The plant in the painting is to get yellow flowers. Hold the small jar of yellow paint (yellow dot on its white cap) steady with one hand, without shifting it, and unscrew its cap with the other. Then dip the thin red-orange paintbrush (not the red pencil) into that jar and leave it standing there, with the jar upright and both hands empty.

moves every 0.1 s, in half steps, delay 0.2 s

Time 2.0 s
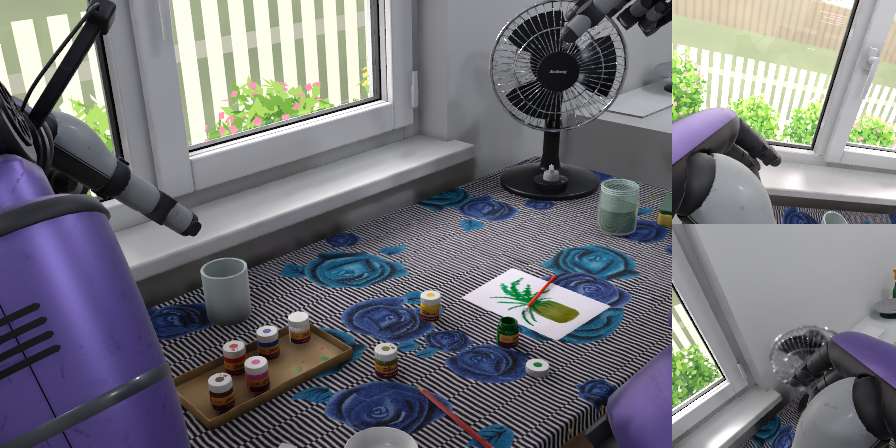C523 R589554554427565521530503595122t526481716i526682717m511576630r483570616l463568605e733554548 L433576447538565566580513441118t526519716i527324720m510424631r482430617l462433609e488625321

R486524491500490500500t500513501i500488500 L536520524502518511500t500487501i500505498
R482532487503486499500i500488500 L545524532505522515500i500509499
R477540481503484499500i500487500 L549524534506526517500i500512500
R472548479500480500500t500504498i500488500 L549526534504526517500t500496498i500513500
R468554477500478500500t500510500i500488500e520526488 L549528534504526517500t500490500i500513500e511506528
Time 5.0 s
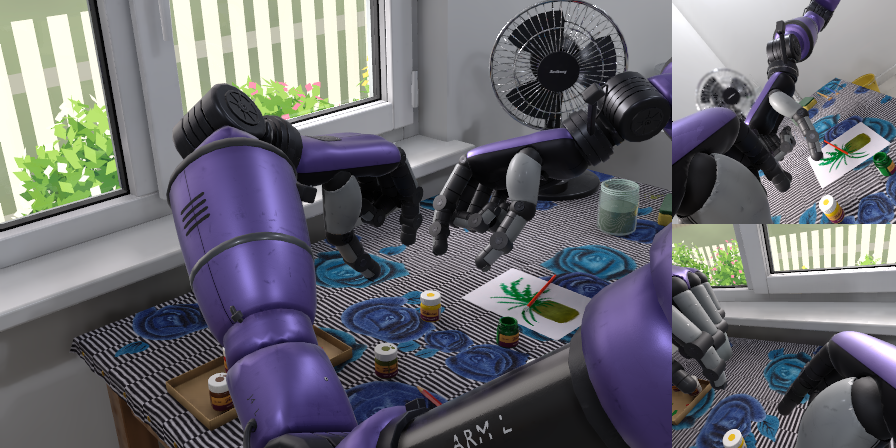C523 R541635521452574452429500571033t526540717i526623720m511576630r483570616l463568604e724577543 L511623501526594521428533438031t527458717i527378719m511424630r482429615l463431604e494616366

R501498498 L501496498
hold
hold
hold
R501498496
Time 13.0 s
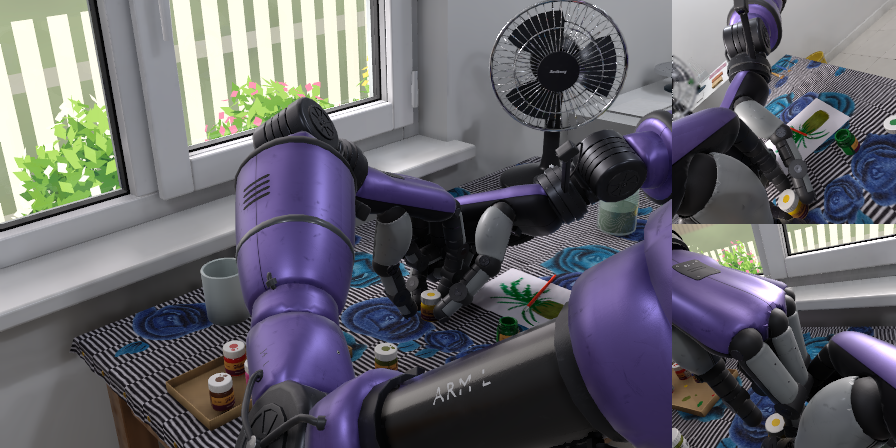C523 R527649505448568448429500571008t528557717i528603719m511579609r482575598l461574589e711594536 L523644503510599507416512447020t526447718i527379720m511424630r482430616l463431604e490610371

Lt500496500
Lt500496500
Lt500496500
Lt500496500
Rt502534488 Lt500496500
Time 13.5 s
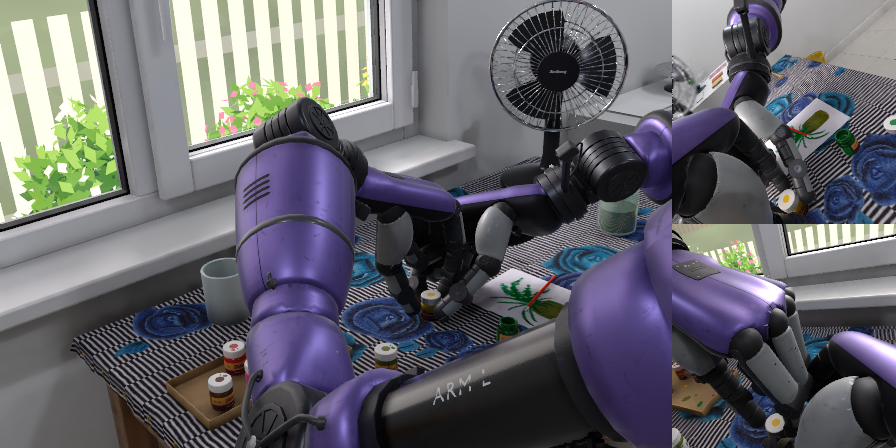C523 R527649505448568448429500571008t528557717i528603719m511579609r482575598l461574589e711594536 L523644503510599507416512447014t527441718i527379720m511424630r482430616l463431604e490610371

Lt500496500
Lt500496500
Lt500496500
Lt499496500m499500500
Lt500496500
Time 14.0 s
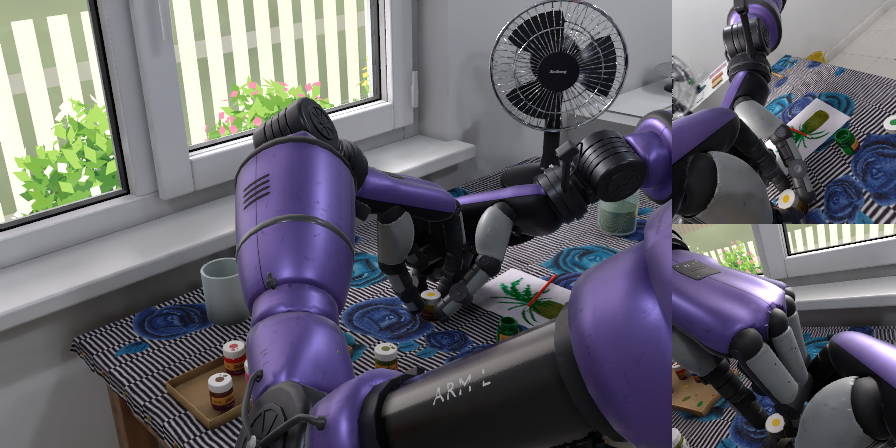C523 R527649505448568448429500571008t527557717i528603719m511579609r482575598l461574589e711594536 L523644503510599507416512447007t527434718i527379720m511424630r482430616l463431604e490610371

Lt501490496i501512498m500500497r500500498l500500498
Lt502479491i503523494m501501494r500500495l501500495
Lt503468486i504533490r500500495
Lt503469488m500500494r500500495l501499496
Lt502475491i503525493m500500494r500499495l501499496
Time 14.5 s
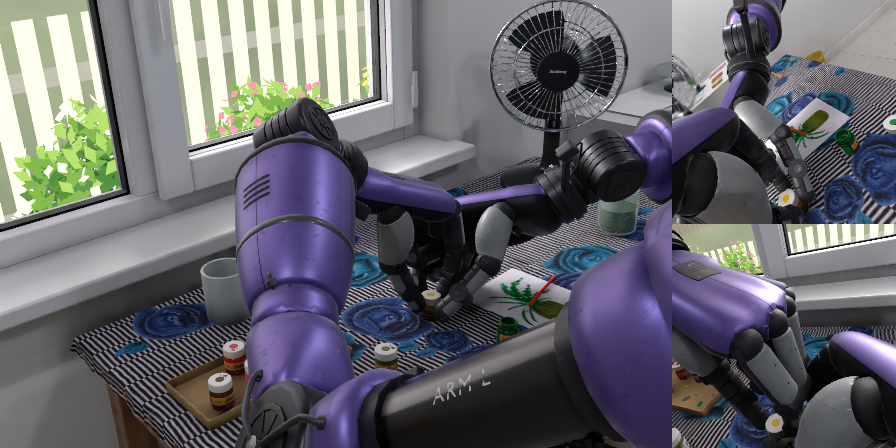C523 R527649505448568448429500571008t527557717i528603719m511579609r482575598l461574589e711594536 L523644503510599507416512447002t527431717i527382719m511425625r483430611l463431600e491610371

Lt502482494i503518496m500500494r500499495l501499496
Lt502486496i502514497m500500495r500499495l501499496
Lm500500495r500499495l500499496
Lm500500495r499499495l500499496
Lm500499495r499499496l500499496
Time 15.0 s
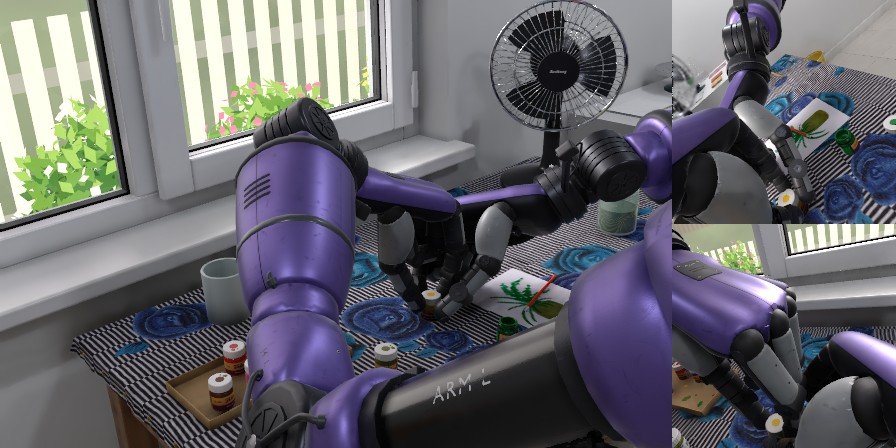C523 R527649505449568448429500571008t527557717i528603719m511579609r482575598l461574589e711594536 L523644503510599507416512447003t527432717i527381719m512424617r483429604l463429594e491609371

L501498498500498500500r499498497l500499497
L501500498500494500500m500498498l500498498
L501500498500492500500m500498498r500497499
L501498498500494500500t502484494i502516496m500498499r500497499
Rt501534488i505466486 Lt502480493i502520495
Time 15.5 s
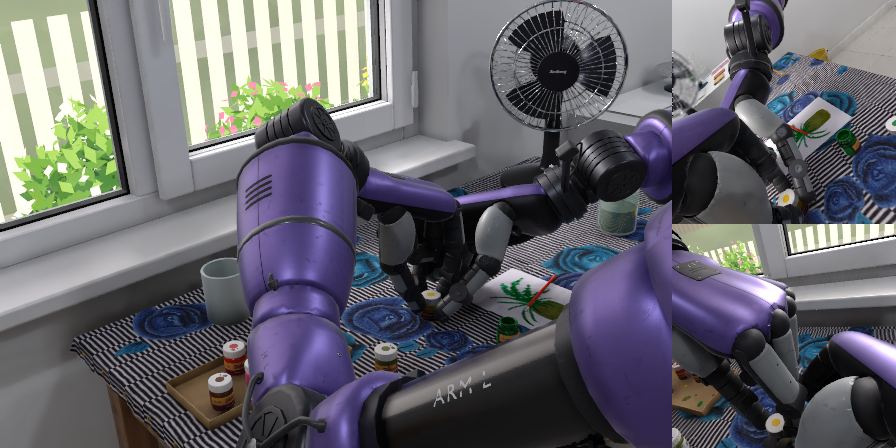C523 R527649505449568448429500571008t527557717i528603719m511579609r482575598l461574589e711594536 L523644502509599507418512444004t526432717i527381719m512422610r482427599l461427589e491610370

L501500498
Lt503479492i503522494
Lt504476491i504525493
L501498498500498500500t504470488i504531491
L501498498500494500500t505467487i505534490
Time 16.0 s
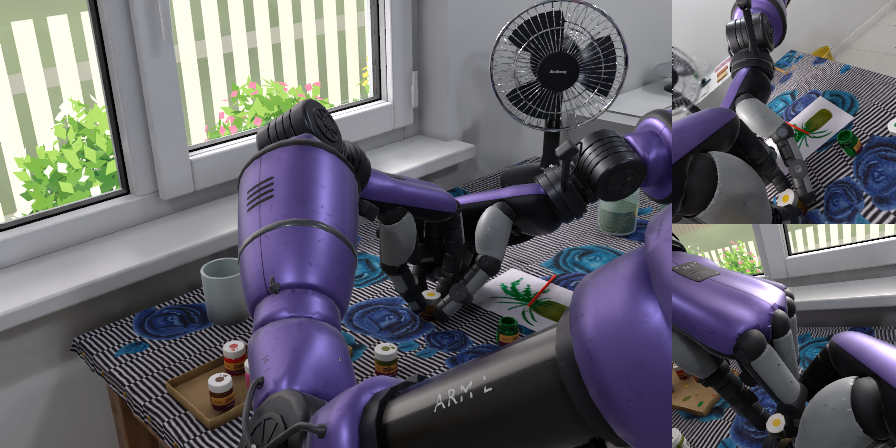C523 R527649505449568448429500571008t526557717i527603719m511579609r482575598l461574589e711594536 L523644502509599507418512443004t526431717i527381719m512421610r483425598l461426589e491611370

L503500499500490500500
L503500499500488500500
L503502497502486501500
L503502497502482501500
L503504497501476498500
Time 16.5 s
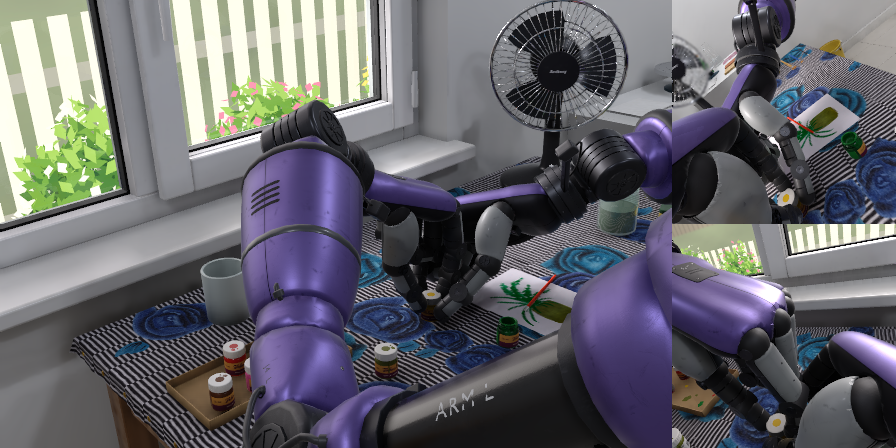C523 R527648505449568448429500571007t526558717i527603719m511579609r482575598l461574589e711594536 L524644502508599507423511437003t525431717i528382719m512421610r483425598l461426589e491612368

L503506497501472498500
L505504498502470501500
L505504498499470502500t509467487
L504506500499468502500
L504506500500468500500
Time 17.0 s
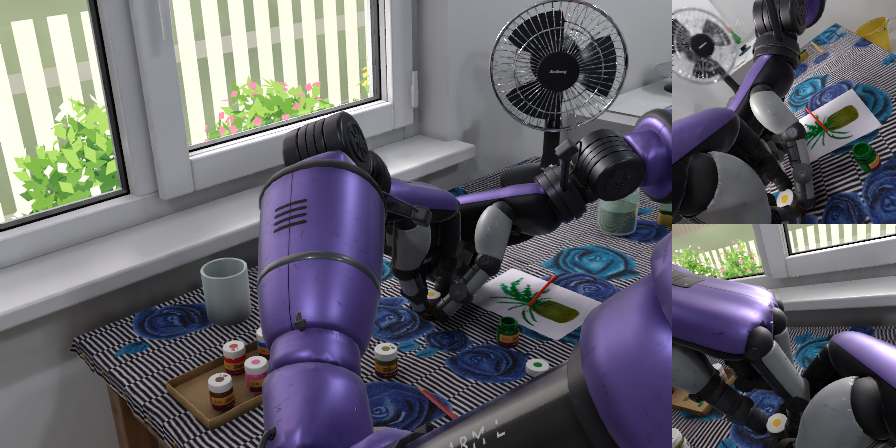C523 R527648505449568448429501570007t525558717i527604719m511579609r482575598l461574589e711594536 L525644502507599510441512420003t522431716i529382719m512421610r483425598l461426589e492618360

L503504499500468500500t513467487
L503506499499470502500
L504504500497474503500
L504504500497476503500t516467487i501532489
L502504501497480503500
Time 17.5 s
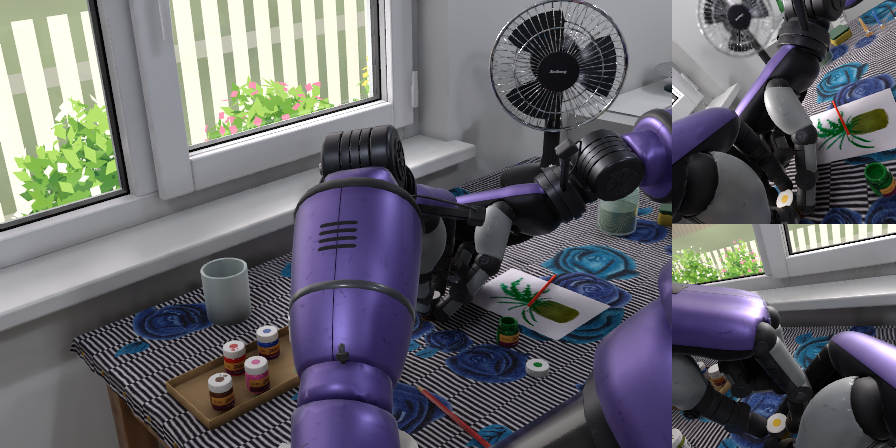C523 R526648505449568447429501570007t525558717i527604719m511579609r482575598l461574589e711593536 L525644501505599513466514407002t520431716i530383719m512421610r483425598l461426589e497625354

L503504499497484501500
L500504500497490501500t518467487i503532490
L498504499497494503500
hold
Rt506532489
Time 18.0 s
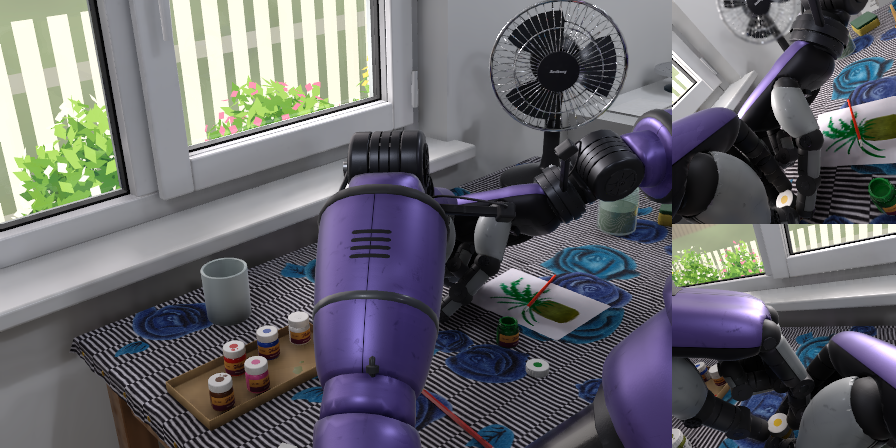C523 R526648505449567447429501570007t523559716i527604719m511579609r482575598l461574589e711593536 L526644502503599514479514403003t521431716i528383719m512421610r483425598l461426589e500628352

Lt518466486i503531490
L500506500497496501500
L501506498497492501500
L501504498496488500500
L503506499496488500500
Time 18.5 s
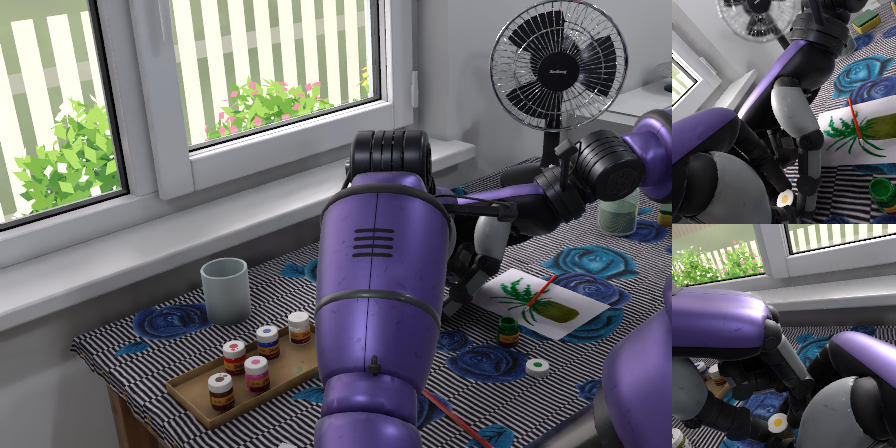C523 R526648505449568447429501570007t524559716i527603719m511579609r482575598l461574589e711593536 L526644502502599514479514403003t523431717i528383719m512421610r483425598l461426589e500628352

L503506499497488501500
L503504497497488501500
L503504497497490501500
L504506500500490500500t508468487
L503506499500490500500
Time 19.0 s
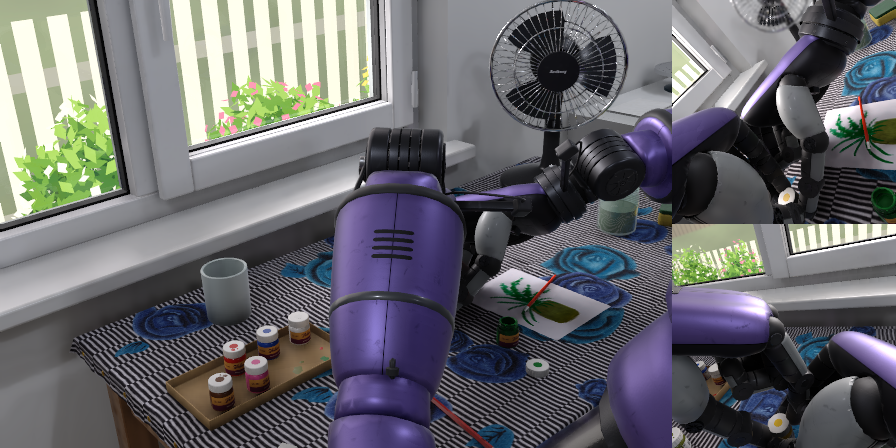C523 R527648505449568448429501570007t523558716i527603719m511579609r482575598l461574589e710593536 L526644501501599512489512401003t530431717i527382719m512421610r483425598l461426589e503629353

hold
L503506499
Rt508533489
hold
L503504499t504484494i501517496
L503502499t501500500i500501500l500500501
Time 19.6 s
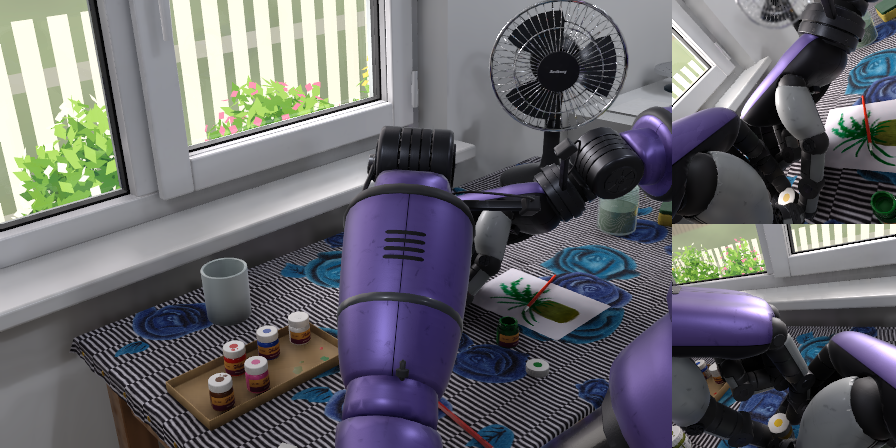C523 R527648505450569447428501569007t523558716i527603719m511579609r482575598l461574589e710592537 L526644501500599513492513401003t529431717i527382719m512421610r483425598l461426589e504630353

L501500498t500501500i500499500l500500501
L501498498t501503500i500498500l501500500
L501496498t502504500i500497500l501500499
L500496500500500500500t502513501i499493500m500501505r500501503l500501502
L500496500500506500500t501523501i499491500m500501510r500500506l502505505
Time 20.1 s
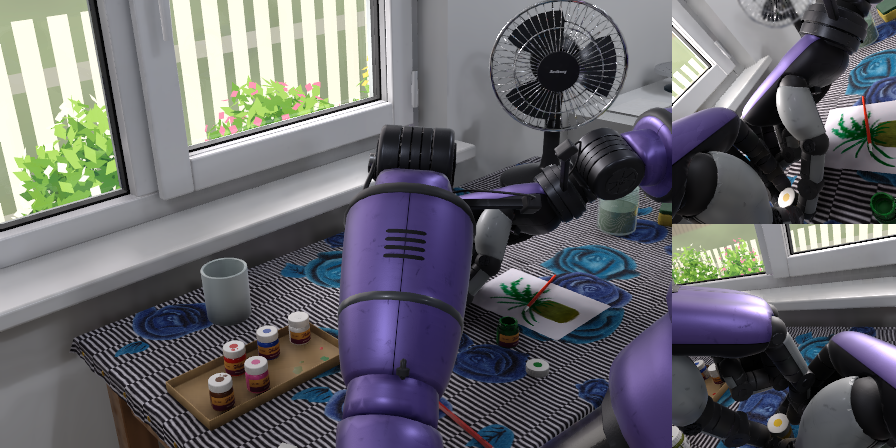C523 R527649505450569448429501570007t525558717i528603718m511579609r482575598l461574589e710593536 L526644501500599512492512401007t527433716i527379719m512421610r483425598l461426589e504630354

L497496501501512498500t500525501i498490500m499501510r500501508l501502506
L497496503501520498500t499512500i499491500m499500510r500502505l501502509
L497496503501530498500t499500500i499491500m500501509r500505507l501501507
L497496503503534499500t499496500m500502507r500504506l501502507
L499498502501534498500i499492501m500500503r500502505l501500503
